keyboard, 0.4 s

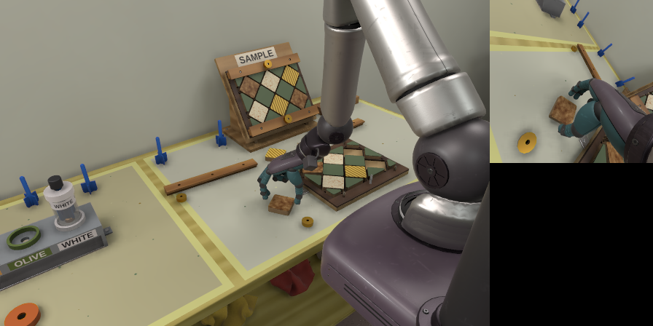R 70 575 744, 0 100 0, -93 0 38, 67, tips 15 6 125, 23 88 126, 6 88 126, -10 40 66, -21 39 59. Base. Camera 610, -2 53 84, 100 4 0

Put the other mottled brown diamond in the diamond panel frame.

> f12 x1
